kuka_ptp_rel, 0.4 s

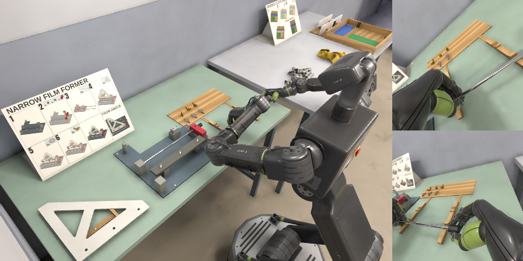R joints 34 84 -58 104 149 -25 -15, 443 -288 57, -1 82 -57, 100 1 0, 9, tips 16 34 124, 25 59 125, 6 57 125, -10 43 56, -22 42 51. L joints 63 7 -74 106 27 -105 80, 442 -60 50, 1 1 -100, -100 0 -1, 0, tips 16 -41 123, 22 -50 125, 4 -49 124, -12 -53 121, -28 -51 109. Torso joints 367. Base. Camera -131 895 980, 49 -56 -67, -72 -69 5

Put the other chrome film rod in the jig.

R: PTP_REL {A1 1.71, A2 -0.84, A3 -1.53, A4 2.79, A5 -5.16, A6 2.87, A7 5.42}
R: GRIP(0.0)
R: SET_thumb({thumb_x -0.5, thumb_y -1.4, thumb_z 0.6})
L: PTP_REL {A1 2.11, A2 3.85, A3 -1.57, A4 3.00, A5 2.98, A6 1.15, A7 1.82}
SET_torso({t1 -1.2})
